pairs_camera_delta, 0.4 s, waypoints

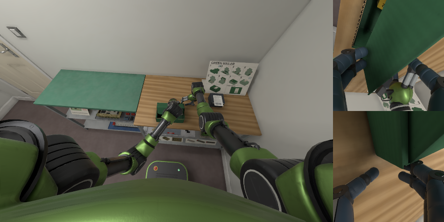R 163 -69 1015, -54 38 75, -84 -33 -44, 30, tips 0 -24 145, 12 23 146, -12 23 146. L 90 -16 878, 32 23 92, -38 -86 34, 66, tips 0 41 146, 12 -40 146, -12 -43 147. Base. Camera 1702, 0 -50 -87

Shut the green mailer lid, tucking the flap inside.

R: position x=+0 y=+0 z=+0 grip=+1 thumb thumb_x=+0 thumb_y=+0 thumb_z=+0 index index_x=+0 index_y=-1 index_z=+0 middle middle_x=+0 middle_y=+0 middle_z=+0 | L: position x=-1 y=+23 z=+21 rotation rx=+2.0 ry=-0.4 rz=+0.3 grip=-14 thumb thumb_x=+0 thumb_y=-5 thumb_z=+0 index index_x=+0 index_y=+4 index_z=+1 middle middle_x=+0 middle_y=+4 middle_z=+0 | base forward=+0 left=+1 turn_left=+0.0
